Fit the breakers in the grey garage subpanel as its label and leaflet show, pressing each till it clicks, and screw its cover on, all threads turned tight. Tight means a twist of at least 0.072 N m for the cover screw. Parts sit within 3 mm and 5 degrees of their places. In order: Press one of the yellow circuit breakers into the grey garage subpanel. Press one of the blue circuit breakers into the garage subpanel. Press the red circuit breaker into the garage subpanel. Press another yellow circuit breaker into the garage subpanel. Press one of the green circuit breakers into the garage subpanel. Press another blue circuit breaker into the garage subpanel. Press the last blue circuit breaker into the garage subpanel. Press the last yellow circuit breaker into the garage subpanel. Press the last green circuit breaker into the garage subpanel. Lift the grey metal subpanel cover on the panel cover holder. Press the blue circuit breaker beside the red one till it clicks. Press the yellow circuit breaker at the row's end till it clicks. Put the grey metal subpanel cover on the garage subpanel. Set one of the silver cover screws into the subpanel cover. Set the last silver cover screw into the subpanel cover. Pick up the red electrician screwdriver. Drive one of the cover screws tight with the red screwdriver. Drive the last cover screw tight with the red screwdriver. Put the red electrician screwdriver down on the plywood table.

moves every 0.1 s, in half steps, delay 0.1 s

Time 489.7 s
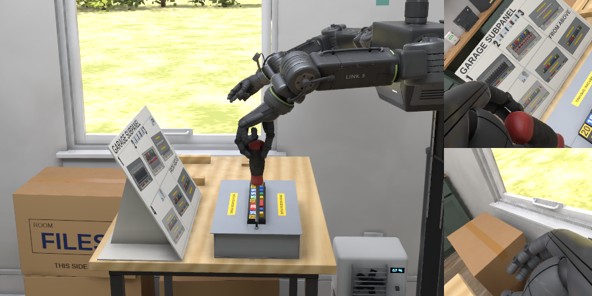C516 R511608780433560456461522589018t513524604i520554605m505555605r492534556l482533550e608562823 L520594565501600499595499470021t513477604i521441606m506446605r492464547l482465543e613549576

L512496508500376506500
L512496508500376506500e499480504
L509496508499376504500
L508496510500376503500
L505496510500376500500
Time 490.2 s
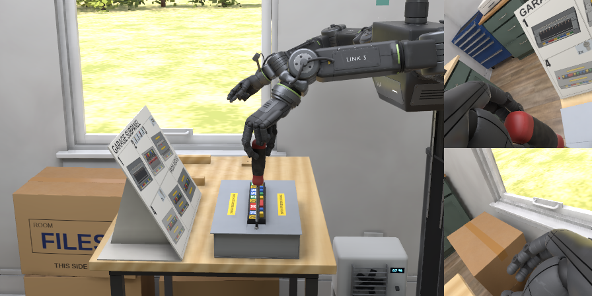C516 R511608780433560456461522589018t513524604i520554605m505555605r492534556l482533550e607562823 L522594567500600499583501556021t513477604i521441606m506446605r492464547l482465543e616543575

L505500510500404500500
L503506506500444500500
L503506500497506500500
L501504493497564500500e537512480
L499502489497604500500
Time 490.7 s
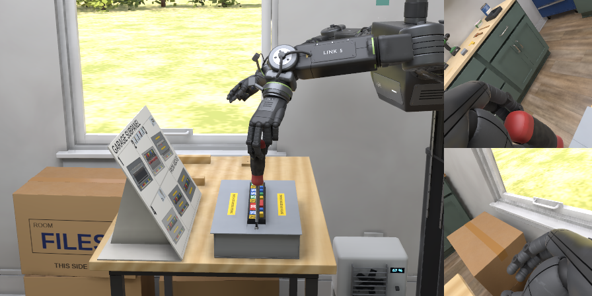C516 R511608780433560456461522589018t513524604i520554605m505555605r492534556l482533550e608562823 L522595568500600499552501585021t512477604i521441606m506446605r492464547l482465543e611542577

L496502486499626501500
L492502488499634501500t503481494m500506497
L490502491500638503500
L490502493500638503500
L490502496502638504500
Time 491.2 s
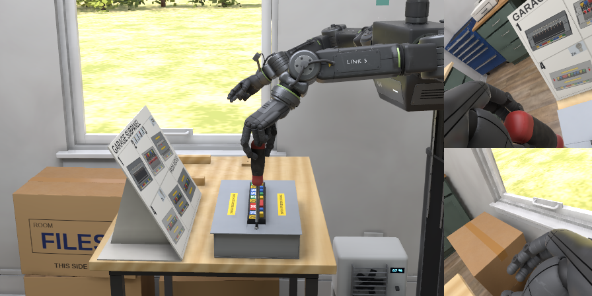C516 R511608780433560456461522589018t513524604i520554605m505555605r492534556l482533550e607562823 L521595567501600499596500527021t513477604i521441606m506447605r492464547l482465543e618546574

L489502498500634503500m500505499
L489504498501628501500e384524554
L490504502501608501500e379514568
L495502506501572501500e406510556
L497502506
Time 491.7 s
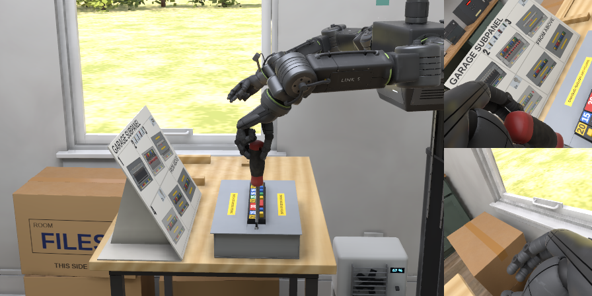C516 R511608780433560456461522589018t513524604i520554605m505555605r492534556l482533550e607562823 L519595565501600499583499444021t513477604i521441606m506447605r492464547l482465543e604551580

L501504501500516500500
hold
hold
hold
L501504501
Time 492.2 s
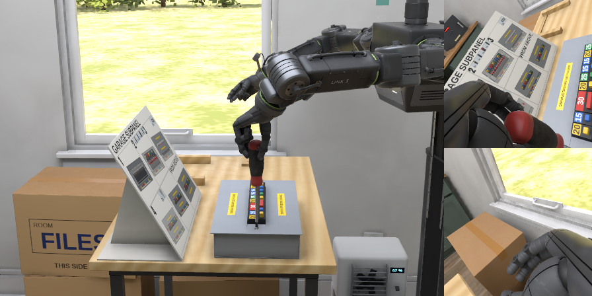C516 R511608780433560456461522589018t513524604i520554605m505555605r492534556l482533550e608563823 L518595566500600499573499431021t513477604i521441606m506447605r492464547l482465543e597552584

L503502500500498500500
L504496501500492500500
L506494500501482501500
L507494501501468501500
L508494500501446501500
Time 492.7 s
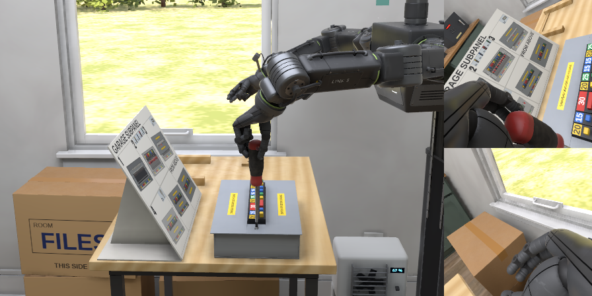C516 R511608780433560456461522589018t513524604i520554605m505555605r492534556l482533550e608563823 L518595566500600499575499434021t513477604i521441606m506446605r492464547l482465543e599551583

L511494499500420503500
L513494501502398504500
L514494502500386506500e582466469
L513494504502380507500e557466482
L512494508500378506500e532476491
